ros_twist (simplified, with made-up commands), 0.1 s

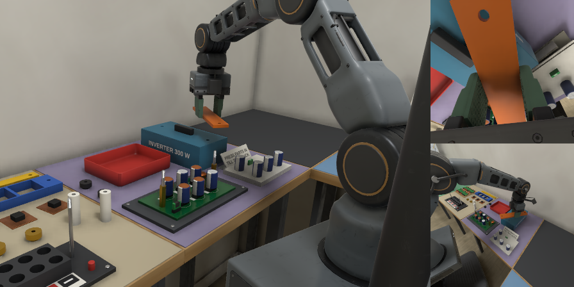R 593 -54 133, 0 0 -100, -32 -95 1, 39. Base. Camera -208 537 378, 75 -58 -32, -59 -80 7

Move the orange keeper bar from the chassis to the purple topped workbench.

twist: {linear: {x: 0.171, y: -0.154, z: -0.088}, angular: {x: 0.01, y: 0.03, z: 1.09}}
gripper: {position: 0.000}
cmd_vel: {linear: {x: 0.000, y: 0.000}, angular: {z: 0.00}}
